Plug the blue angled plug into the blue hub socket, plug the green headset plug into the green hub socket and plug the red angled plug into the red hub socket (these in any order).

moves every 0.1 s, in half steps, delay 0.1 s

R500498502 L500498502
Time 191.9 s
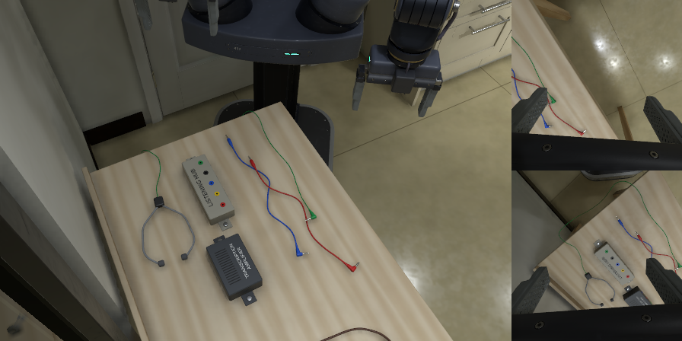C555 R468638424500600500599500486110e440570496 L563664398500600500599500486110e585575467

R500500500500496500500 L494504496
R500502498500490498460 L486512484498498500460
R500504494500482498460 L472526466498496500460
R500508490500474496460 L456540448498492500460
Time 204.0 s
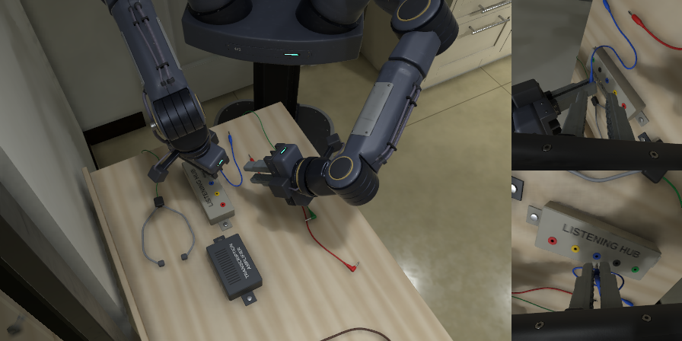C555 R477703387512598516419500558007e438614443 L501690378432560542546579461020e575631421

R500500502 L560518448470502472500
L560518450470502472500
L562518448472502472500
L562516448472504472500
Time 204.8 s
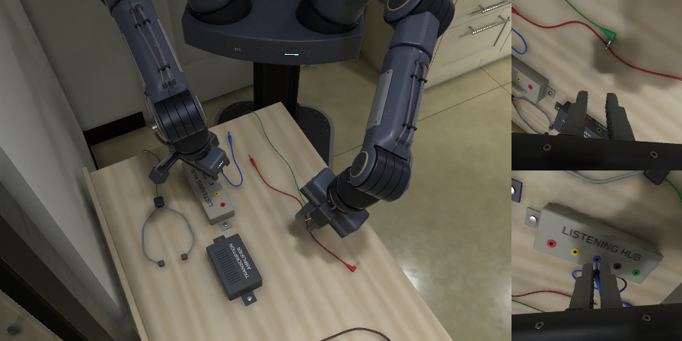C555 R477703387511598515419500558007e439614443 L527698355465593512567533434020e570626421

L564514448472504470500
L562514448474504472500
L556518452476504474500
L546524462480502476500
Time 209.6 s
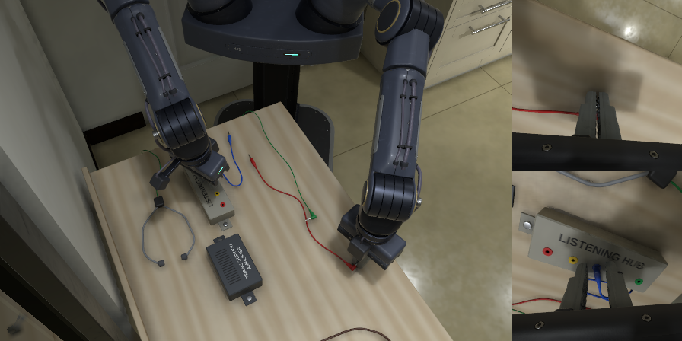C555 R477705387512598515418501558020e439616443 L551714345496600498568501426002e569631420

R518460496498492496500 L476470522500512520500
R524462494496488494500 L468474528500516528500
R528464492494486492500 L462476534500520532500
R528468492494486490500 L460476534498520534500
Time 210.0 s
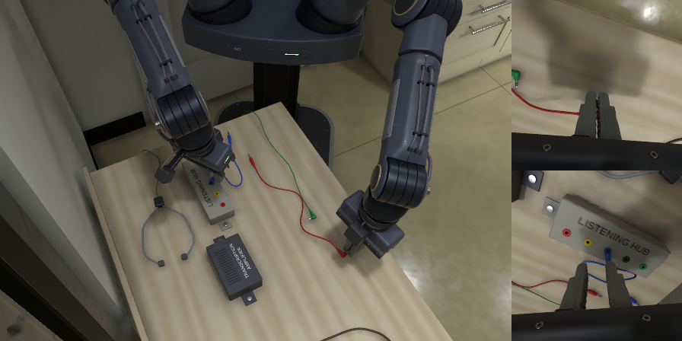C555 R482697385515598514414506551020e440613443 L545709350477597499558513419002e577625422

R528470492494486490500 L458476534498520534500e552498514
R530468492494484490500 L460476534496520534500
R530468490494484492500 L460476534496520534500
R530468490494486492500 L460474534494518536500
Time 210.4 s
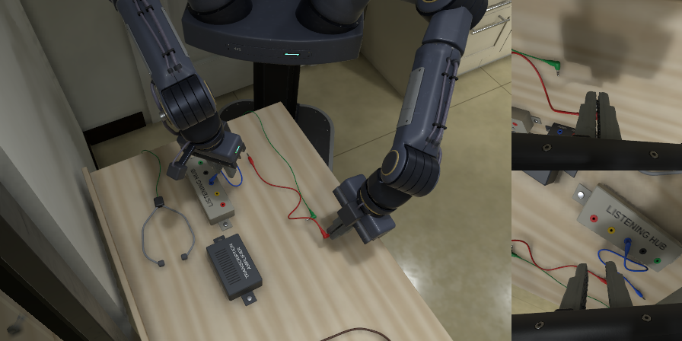C555 R488691383520597511410514540020e441613443 L536704357454589502541522412002e588624425

R528470492494486492500 L460476534492518536500
R528468492494486490500 L462474534492518534500
R530466492494484490500 L460472534492516536500
R528468492494484492500 L460472534490516536500
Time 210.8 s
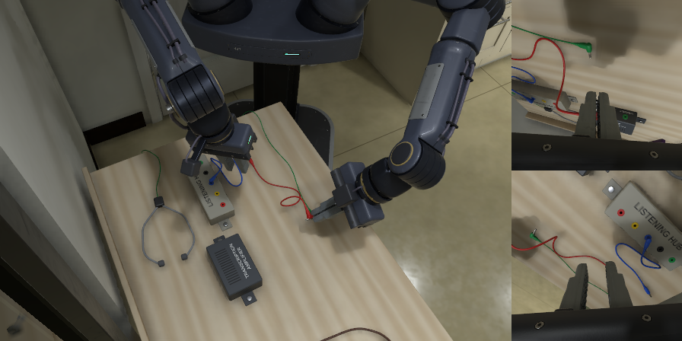C555 R494684381525596510407521530020e443612443 L528699363433575504523525406002e597627428

R528470492492486492500 L462474534488514534500
R528470492492486492500 L462474534488514534500
R528468492492486492500 L462474534488512536500
R530466492492486492500 L462472534486512536500
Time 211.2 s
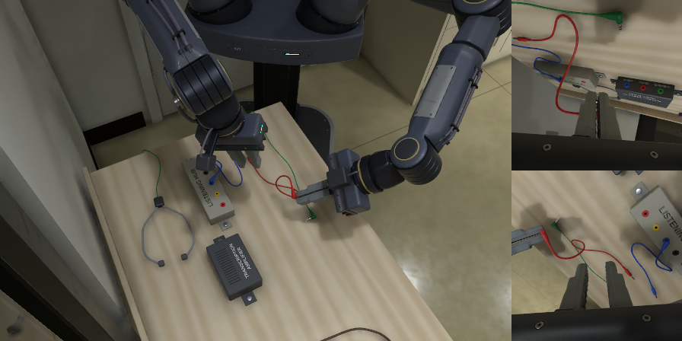C555 R500678378530595508406528518020e445612442 L520693370417556506507521402002e605633431

R528472492492488492500 L464472534486510534500
R528482494494488492500 L466474532486510534500
R528502496496490494500 L472478528488508528500
R526524500496494496500 L480482518492504520500
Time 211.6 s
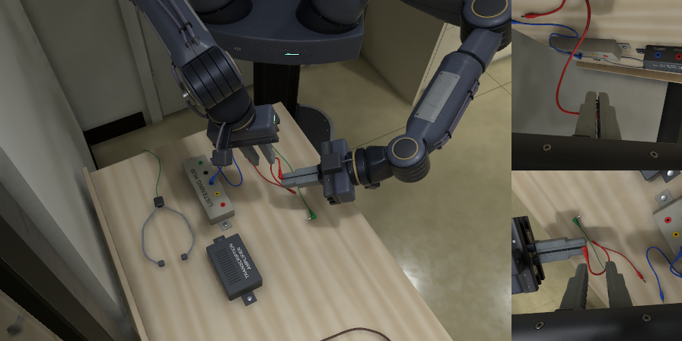C555 R507675376534594506406533509020e448613441 L513688376407536507497511401002e611643433

R522538504 L488488512496502512500
R514538504
R508530504
R504516504
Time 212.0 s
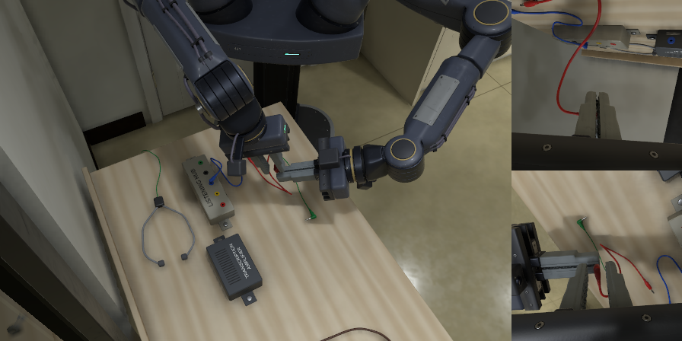C555 R511682377535594506406534507020e449616440 L512687378405531507495509401002e612645433

R502506502
hold
hold
hold
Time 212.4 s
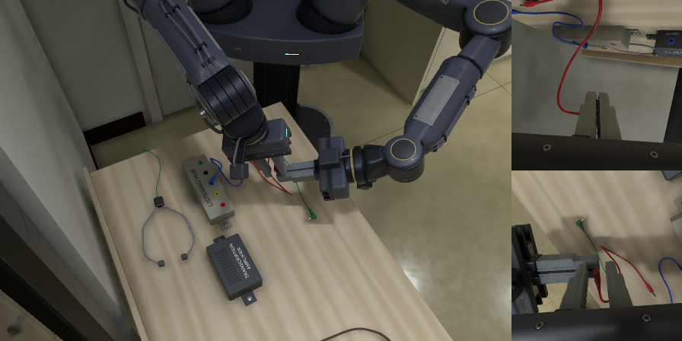C555 R511683377535594506406534508020e449616440 L512687378405531507495509401002e612645433

hold
L498498502
R496498504 L496498502
hold
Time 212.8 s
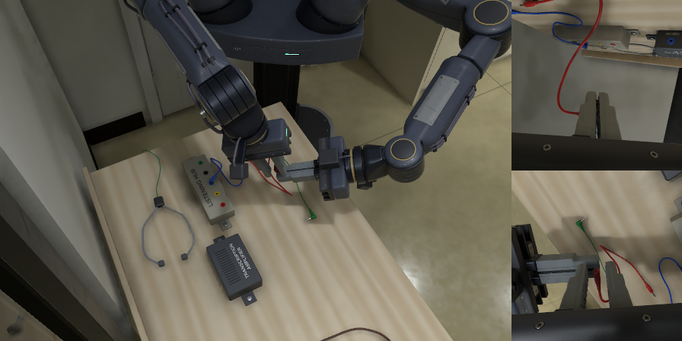C555 R511683377535594506406534508020e449616440 L511687377405531507495509401002e612645433

hold
L498500504
hold
hold
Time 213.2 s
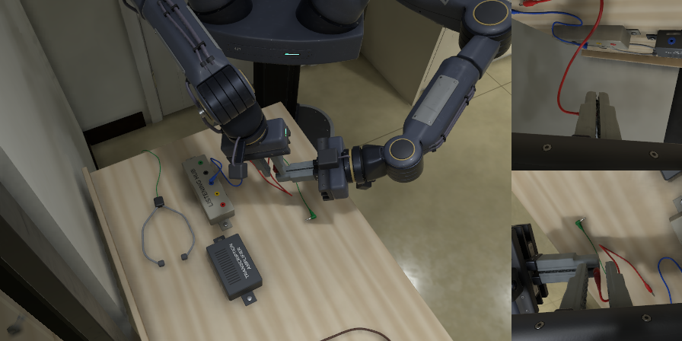C555 R511683377535594506406534508020e449616440 L511687378405531507495509401002e612645433

R498498502
hold
hold
hold
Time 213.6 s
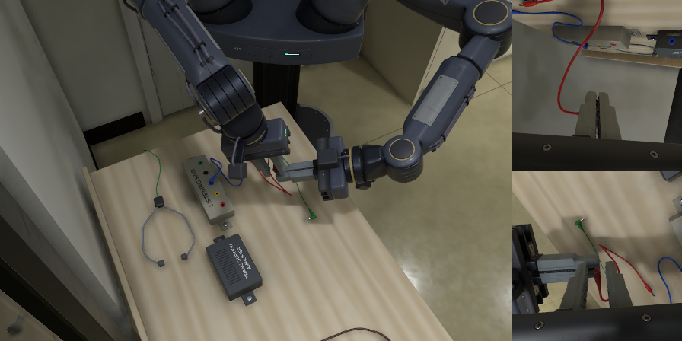C555 R511683377535594506406534508020e449616440 L511687378405531507495509401002e612645433

hold
hold
hold
R500500502
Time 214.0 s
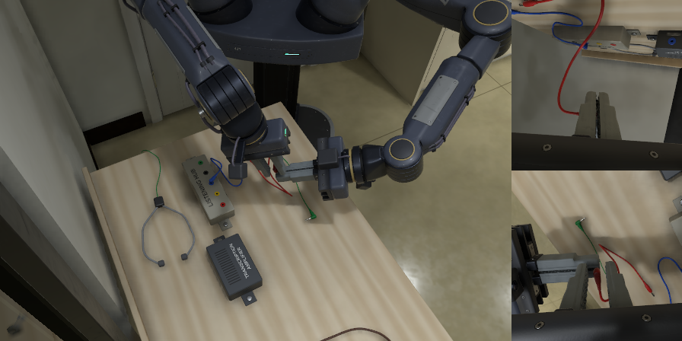C555 R511683377535594506406534508020e449616440 L511687378405531507495509401002e612645433

R500500502500498500480
R500500504
hold
hold
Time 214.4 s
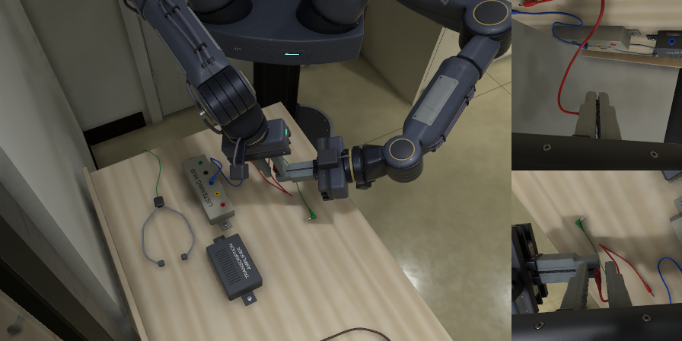C555 R511684377534594506406534507007e449617440 L511687378405531507495509401002e612645433

hold
hold
L498498502498500500514
hold
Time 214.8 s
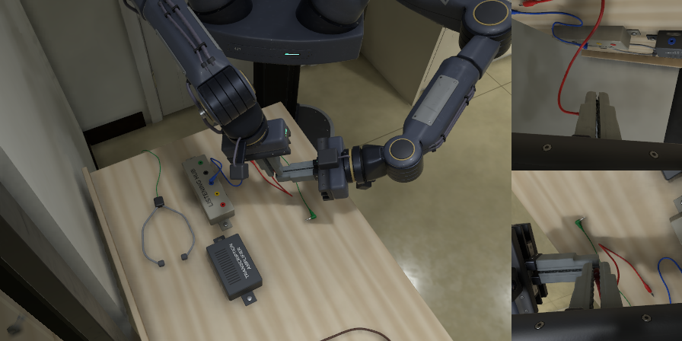C555 R511684377534594506406534507007e449617440 L511687378405531507495509401002e612645433

L498498502500500500500
hold
L502498502
L510496502
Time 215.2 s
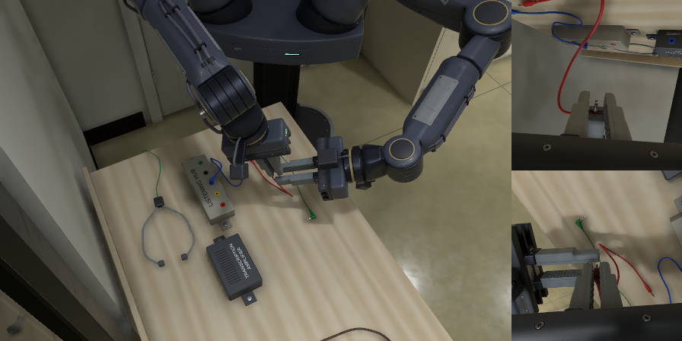C555 R511684377535594506406534507007e449617440 L511687378405531507495509401016e612645433

R498500502 L520492500
R490504500500502504500 L528492498500500494500
R478510500498504508500 L532494496502498488504
R458520498498506516500e494504500 L522502496506498478500
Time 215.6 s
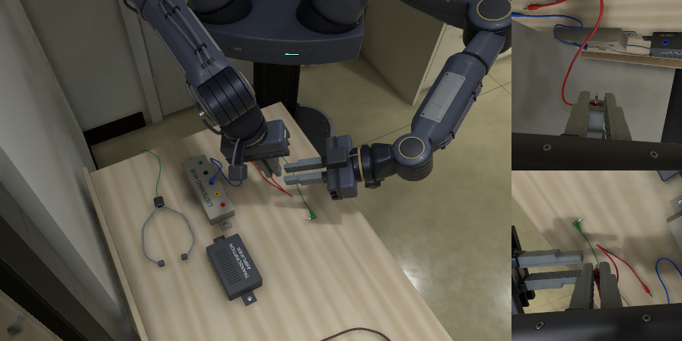C555 R509685377532595505405532508007e449616440 L517686377406535507496510401016e614642435

R434534496498510524500 L514512494508496470500
R418544494496512530500 L506516492508494466500
R410548494494512534500 L506518492508492462500
R422548496496510530500 L506518494508492462500
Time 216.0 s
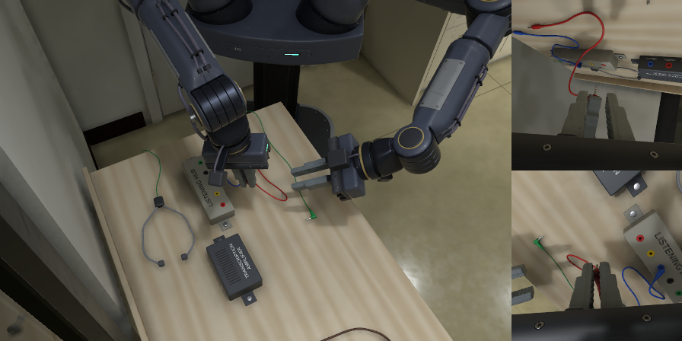C555 R493694375512599501402512515007e447615440 L519690375417556506504516401020e608630433

R438546496496508524500 L506520494506492462500
R462540498496506516500 L506520492506492462500
R482530500498504508500 L506518494506490462500
R494518502 L508516494506490462500
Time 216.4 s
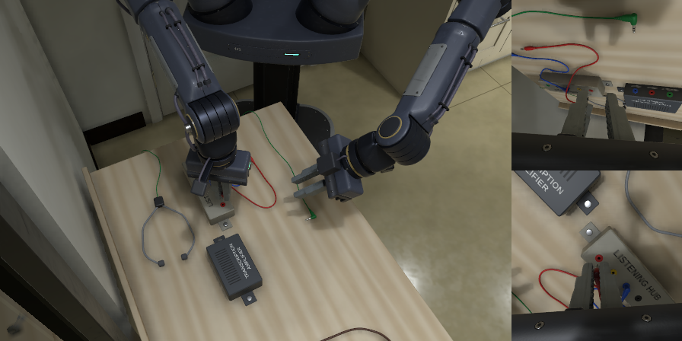C555 R484703374500600499402500519007e448617440 L521694373435576505515519403020e598619431

L508516494504490462500
L508516492504488460500
L508516492502488462500
L508516492502488462500
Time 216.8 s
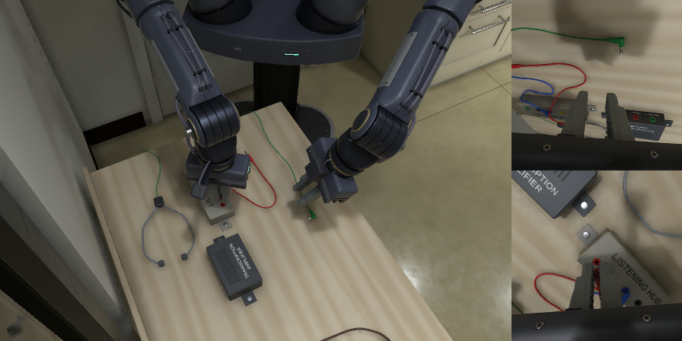C555 R484703374500600499402500520007e448617439 L523698371458591503527516405020e586611430

L510516494502488462500
L508514494500486462500
L508514492500486462500
L508518494498488466500
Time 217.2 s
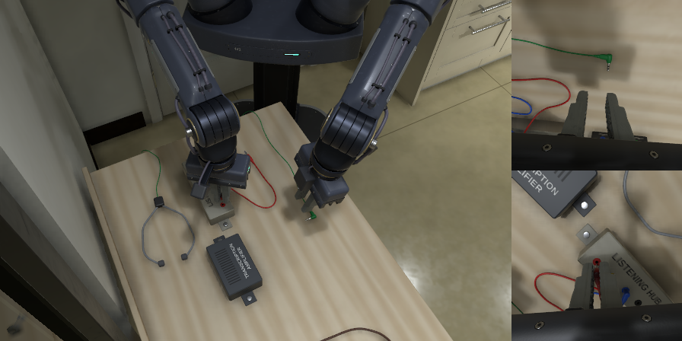C555 R484703374500600499402500520007e448617439 L525701369484599501540507409020e571608428

L508524496498490472500
L506530498498494480500
L504532498500496488500
L502524500
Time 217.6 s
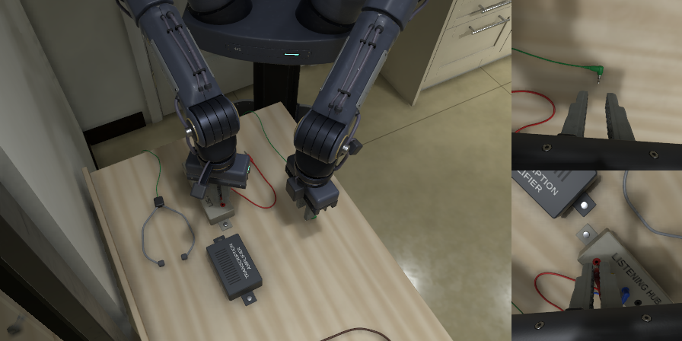C555 R484703374500600499402500520007e448617439 L526708368499600500545500411020e563611427

L500512502
L500504502
hold
hold
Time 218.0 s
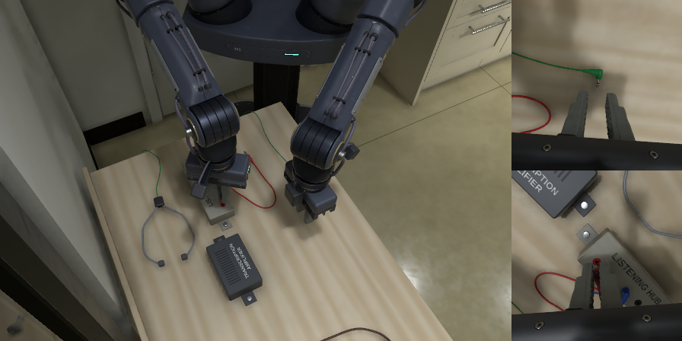C555 R484703374500600499402500520007e448617439 L526710368500600500546500411020e562612426

hold
hold
R500500502
L500496502
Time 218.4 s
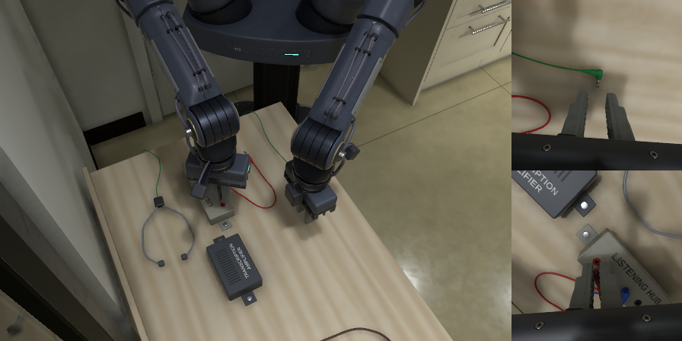C555 R484703374500600499402500520007e448617439 L526710368500600500546500411020e562612426

hold
hold
hold
hold
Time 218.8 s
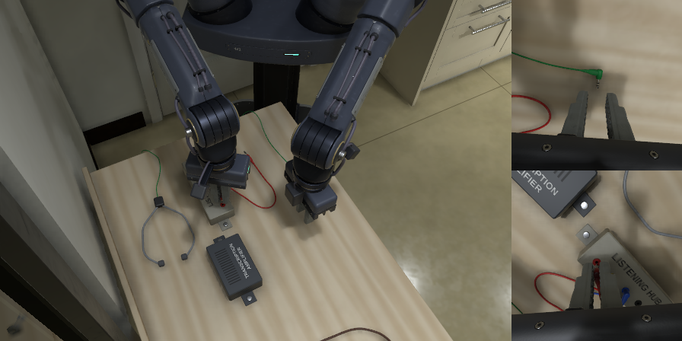C555 R484704374500600499402500520007e448618439 L526709368500600500546500411020e562612426

R500500502
R502504502
R502508502
R500510504
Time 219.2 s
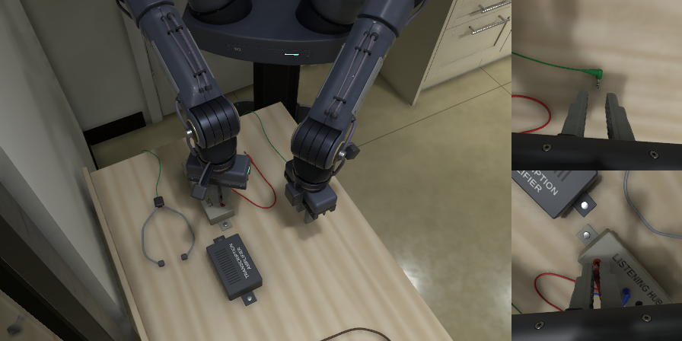C555 R484705374500600499402500520007e448618439 L526709368500600500546500411020e562612426

R498510504
R498510502
R500512502
R502514504
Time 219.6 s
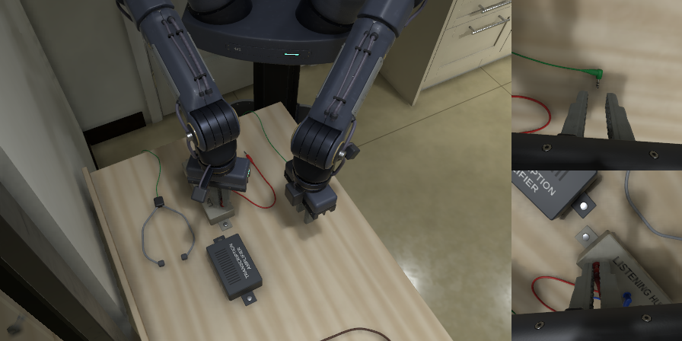C555 R484707374500600499402500520007e448619439 L526709368500600500546500411020e562612426

R500514504
R500514504
R500516504
R500520504
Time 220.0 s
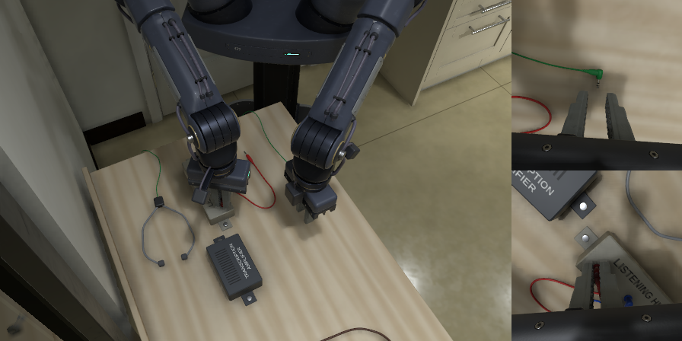C555 R484708374500600498402500520007e448620438 L526709368500600500546500411020e562612426

R500520504
hold
hold
R500510504 L502510502500506498500
R500508504 L504522504500510498500
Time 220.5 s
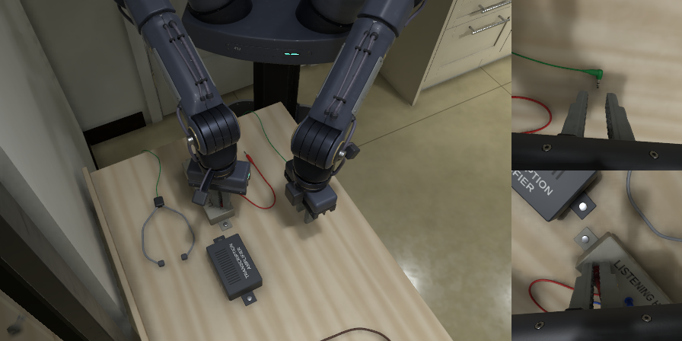C555 R484709374500600498402500520007e449620438 L526709368500600500545500411020e562612426

R500504502 L504530506500510500500
R500500502 L504528504500508500500
L502518502
L500508502
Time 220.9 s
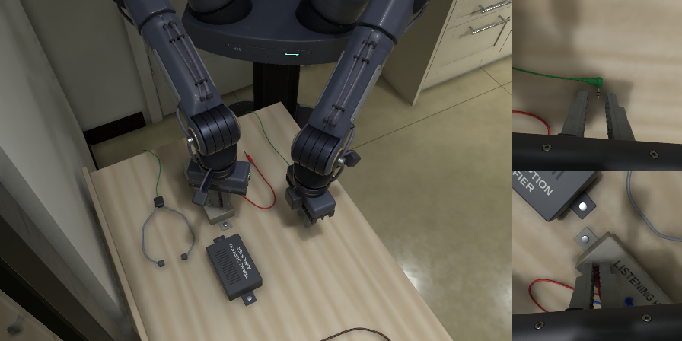C555 R484709374500600499402500520007e449620438 L527716368500600500539500408020e562615425

L500502504
hold
hold
R500500502500500500510 L500498502500500500480
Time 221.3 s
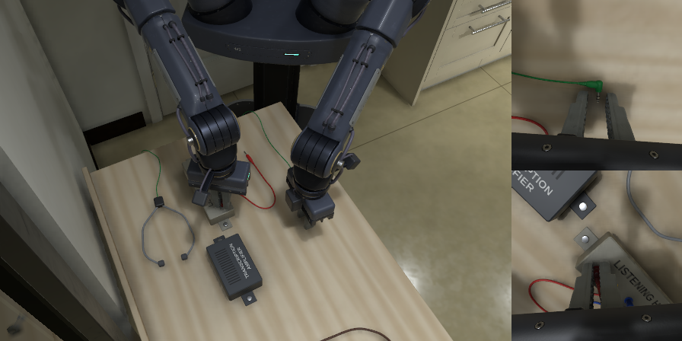C555 R484709374500600499402500520007e449620438 L527716368500600500539500408020e562615425

hold
hold
hold
hold
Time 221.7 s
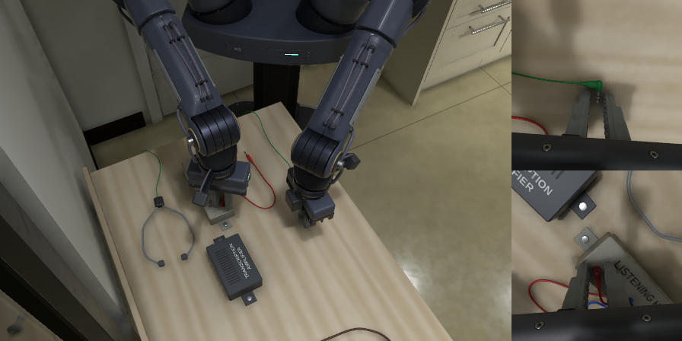C555 R484709374500600499402500520017e449620438 L527716368500600500539500408003e562615425

hold
R500496502498500500503
R500488502 L500490502498500500500
R500478504500500500500 L496482502498502500500
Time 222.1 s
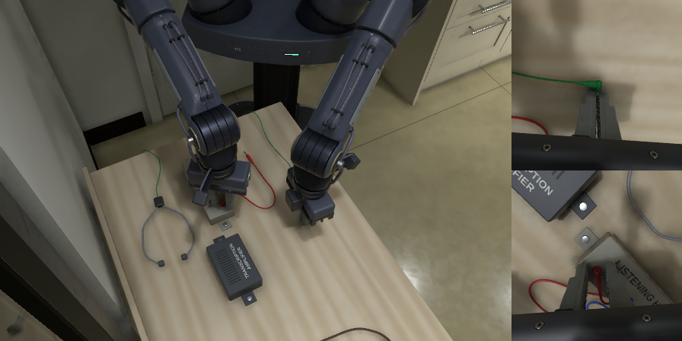C555 R484708374500600498402500520020e448620439 L527716368500600500539500408002e562615425

R500466506502504500500 L490476506494510498500
R496462508502510498500 L484474510488516498500
R494466512504516496500 L478478514482522496500
R492474514504520496500 L472482516480528494500
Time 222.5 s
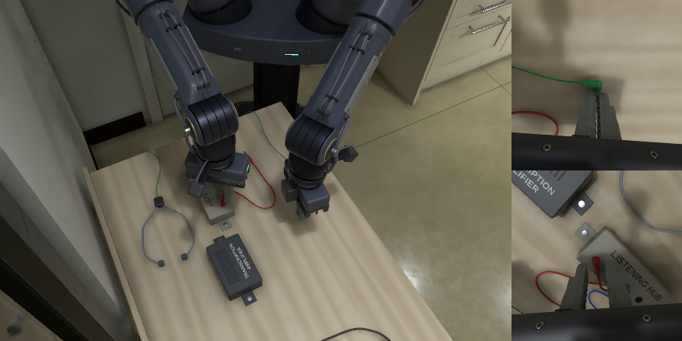C555 R483701375501600500403501526020e447616440 L524711370502600492529492405002e561609428

R492478514506520496500 L468486518478530492500
R490480514506522494500 L468484518478532490500e476470520
R492478514506522494500 L468486518478530490500
R492478514506522496500 L468486518478530488500
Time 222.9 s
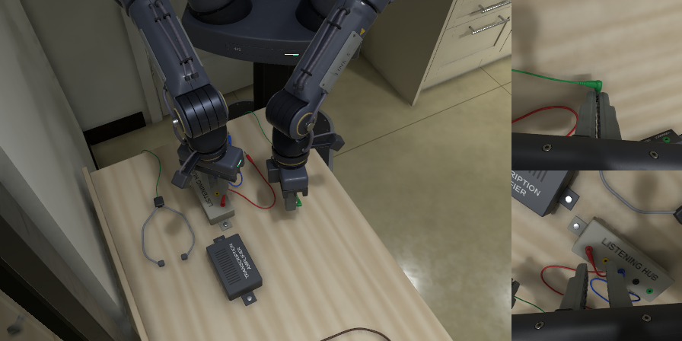C555 R481697378505600504409503541020e445613442 L517708373504597475506475403002e556602432

R494478514506522496500 L468484518478530486500
R492480514506522496500 L468482518478530486500
R492480516506520496500 L468484518478528484500
R492478516506522496500 L468484518478528482500
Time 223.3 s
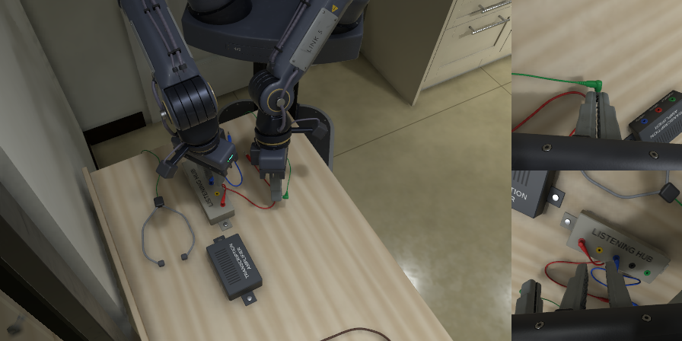C555 R480693380509599507417503555020e442611444 L510705377507591459482460410002e546596439

R492478516506522498500 L468484520480528480500
R492478514508522498500 L470484520480526480500
R494478514508522496500 L470484518480526480500
R492480514508522496500 L468484518480526480500
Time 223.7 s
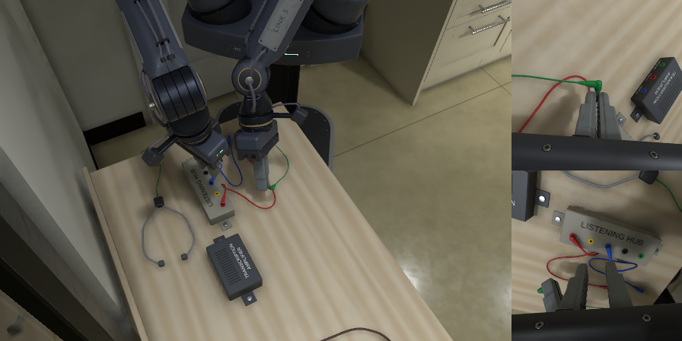C555 R478689383512599510426502567020e441608446 L504703380510583446461453421002e536593445

R492480514508520498500 L468484518480524478500
R492478514508520498500 L468482520478524476500
R492478514508522498500 L470482520480522474500
R494478516508522498500 L470482520480522474500
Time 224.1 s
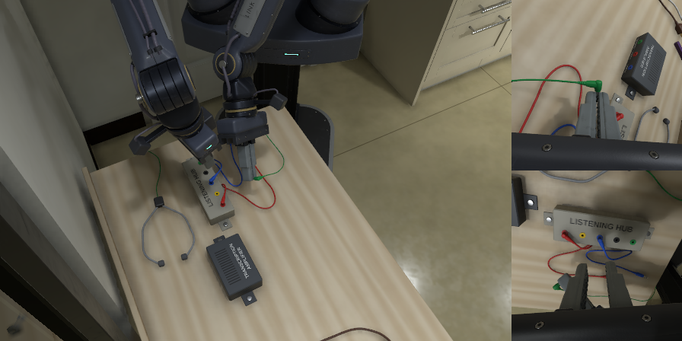C555 R476684386516598514439499579020e438606448 L496699384512571431437451439002e522592455

R494478516508522498500 L470484520480520474500
R494478516510522498500 L470482520480520472500
R494480514510520500500 L468482520480520470500
R494478514508520500500 L468482520480518470500
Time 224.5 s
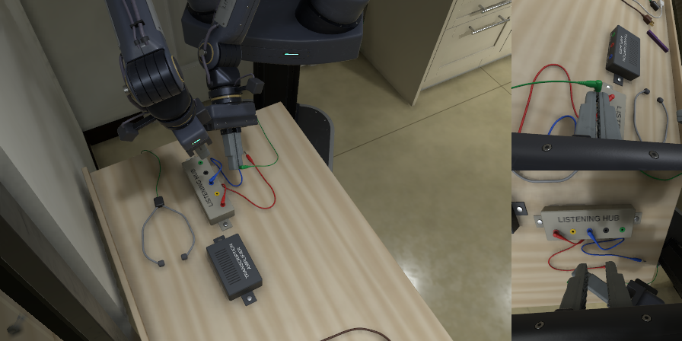C555 R474680389520596518452494587020e437604450 L490695388514558420420459457002e512594463

R494478514508520498500 L468480520480516470500
R494478514510520498500 L470480520482514470500
R492478514510522500500 L470482520482514470500
R494478514510522500500 L470482520482514468500
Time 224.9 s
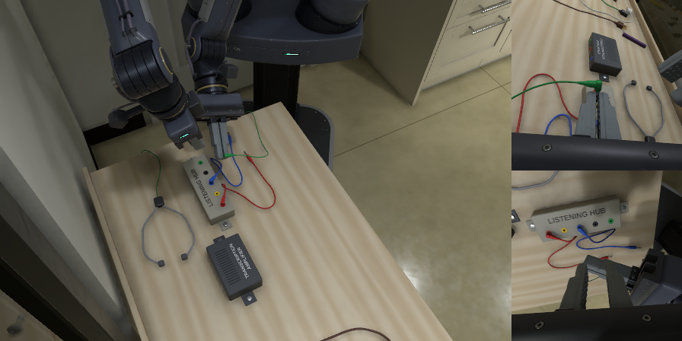C555 R473676391524595520466488593020e436601452 L483692392516543411408473471002e503599470

R494478516510520500500 L468480522480512468500
R494482514510520500500 L470482522480510468500
R498494514510518500500 L474484520484508470500
R504510518508514500500 L476484516486508474500
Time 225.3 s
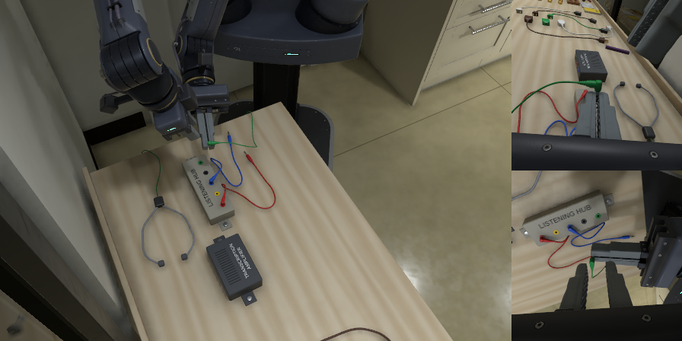C555 R471673394527593524480482596020e434600454 L476688396516527405402493481002e496604478

R512528518504508500500 L484488512490504482500
R516538516 L494494508494502490500
R514538512 L500498504
R510528510
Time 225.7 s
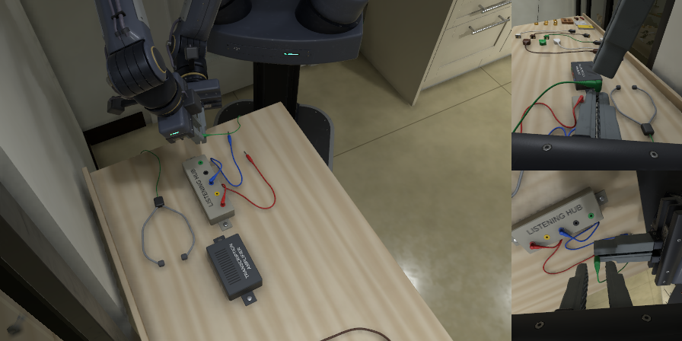C555 R474680397528593524483480596020e434601454 L473687398516521404401501483002e493607480

R506514506
R504506504
hold
hold
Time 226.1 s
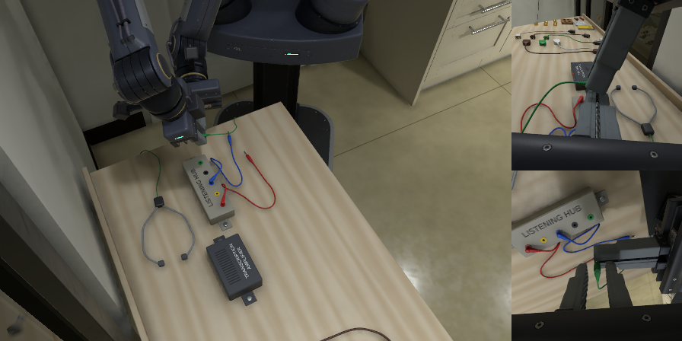C555 R474682398528593524483480597020e433601453 L473687398516521404401501483002e493607480

hold
hold
hold
R504498500 L504498500
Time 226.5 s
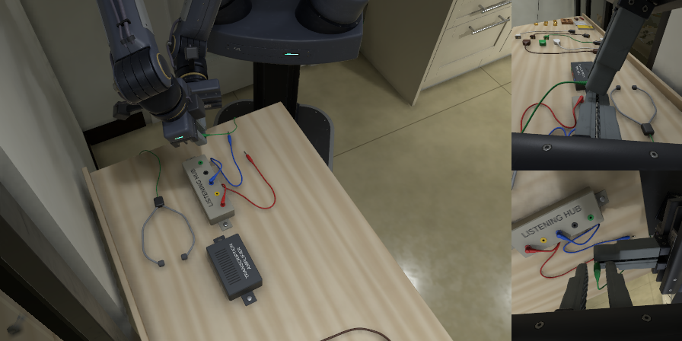C555 R474682398528593524483480597020e433601453 L473687398516521404401501483002e493607480

hold
hold
R502498502
hold
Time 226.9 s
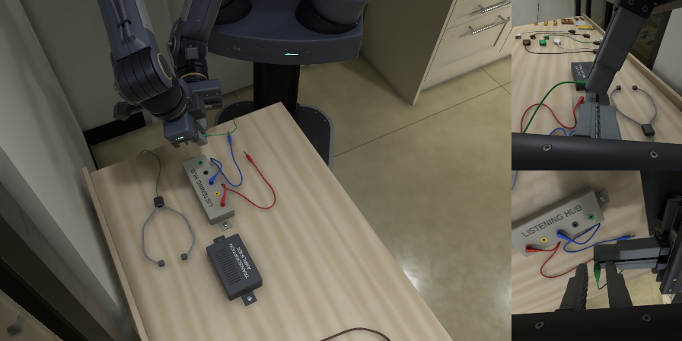C555 R474682398528593524483480596020e434601453 L474687398516521404401501483002e493607480

hold
hold
R502500502
R500500504500500500480
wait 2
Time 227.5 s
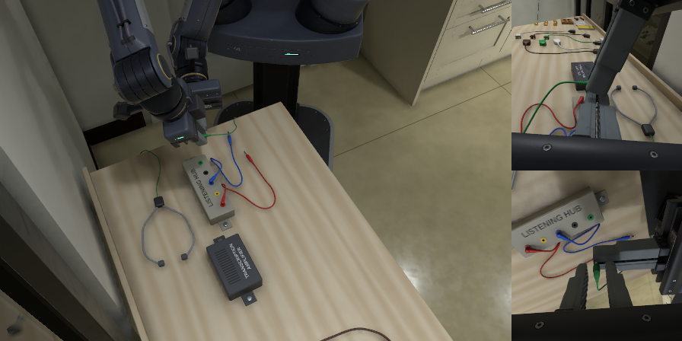C555 R474682398528593524483480596014e433601453 L474687398516521404401501483002e493607480

hold
hold
hold
L502498502500500500514
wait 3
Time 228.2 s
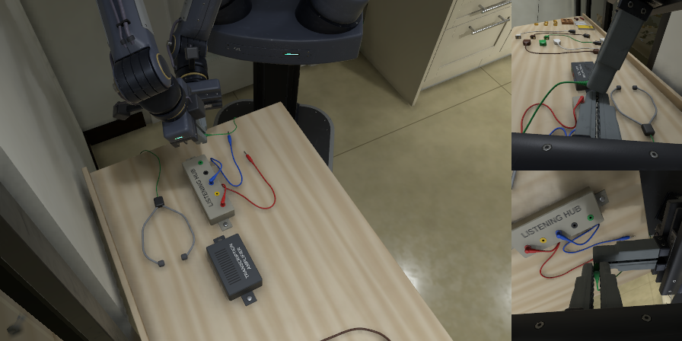C555 R474682398528593524483480596007e433601453 L474687398517521404401501483002e493606480

hold
hold
hold
L502498512
R502500502 L502494524
